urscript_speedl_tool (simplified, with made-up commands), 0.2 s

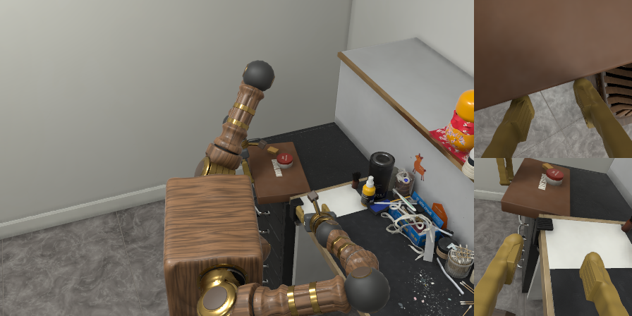R 203 1130 1179, -9 44 89, 100 0 10, 60. L 16 1258 1494, 24 94 -22, 13 -26 -96, 43. Camera 1286, -1 62 79, 100 2 0

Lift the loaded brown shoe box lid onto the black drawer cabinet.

right: speedl(in_tool([0.000, 0.000, 0.000, 0.00, 0.00, 0.00]), a=5)
right: rq_move(101)
left: speedl(in_tool([0.090, -0.003, 0.021, 0.04, 0.04, -0.17]), a=5)
left: rq_move(145)
